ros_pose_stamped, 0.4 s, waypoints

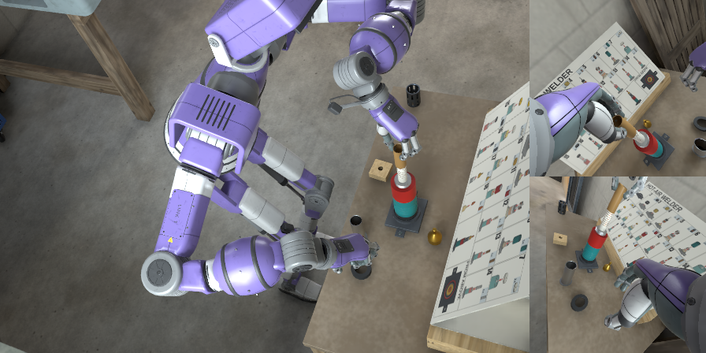R 382 -293 183, 1 0 -100, 71 71 0, 58, tips 15 10 124, 24 84 126, 6 83 125, -10 40 66. L 431 -54 306, 1 -1 -100, -94 34 -2, 18, tips 15 -30 125, 24 -62 125, 6 -63 125, -10 -43 55. Base. Camera 709 -817 1527, -38 42 -82, 91 35 -23
right_pose: {position: {x: 0.3817, y: -0.2928, z: 0.1830}, orientation: {x: 0.383, y: 0.924, z: 0.001, w: 0.004}}
right_gripper: {position: 0.0585}
right_thumb: {thumb_x: 0.0149, thumb_y: 0.0099, thumb_z: 0.1243}
right_index: {index_x: 0.0236, index_y: 0.0837, index_z: 0.1257}
right_middle: {middle_x: 0.0064, middle_y: 0.0831, middle_z: 0.1249}
right_ring: {ring_x: -0.0100, ring_y: 0.0404, ring_z: 0.0660}
left_pose: {position: {x: 0.4309, y: -0.0538, z: 0.3062}, orientation: {x: -0.574, y: 0.819, z: -0.008, w: 0.003}}
left_gripper: {position: 0.0181}
left_thumb: {thumb_x: 0.0148, thumb_y: -0.0297, thumb_z: 0.1246}
left_index: {index_x: 0.0241, index_y: -0.0623, index_z: 0.1255}
left_middle: {middle_x: 0.0063, middle_y: -0.0633, middle_z: 0.1249}
left_ring: {ring_x: -0.0105, ring_y: -0.0430, ring_z: 0.0555}
base: {forward: 0.0000, left: 0.0000, turn_left: 0.000}

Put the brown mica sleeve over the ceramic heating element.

right_pose: {position: {x: 0.3818, y: -0.2929, z: 0.1828}, orientation: {x: 0.383, y: 0.924, z: 0.001, w: 0.004}}
right_thumb: {thumb_x: 0.0150, thumb_y: 0.0100, thumb_z: 0.1243}
right_index: {index_x: 0.0236, index_y: 0.0839, index_z: 0.1257}
right_middle: {middle_x: 0.0063, middle_y: 0.0832, middle_z: 0.1249}
right_ring: {ring_x: -0.0100, ring_y: 0.0403, ring_z: 0.0653}
left_pose: {position: {x: 0.4313, y: -0.0533, z: 0.2912}, orientation: {x: -0.574, y: 0.819, z: -0.008, w: 0.003}}
left_gripper: {position: 0.0039}
left_thumb: {thumb_x: 0.0166, thumb_y: -0.0431, thumb_z: 0.1208}
left_index: {index_x: 0.0228, index_y: -0.0547, index_z: 0.1234}
left_middle: {middle_x: 0.0061, middle_y: -0.0588, middle_z: 0.1235}
left_ring: {ring_x: -0.0105, ring_y: -0.0431, ring_z: 0.0558}
base: {forward: -0.0001, left: 0.0002, turn_left: 0.000}
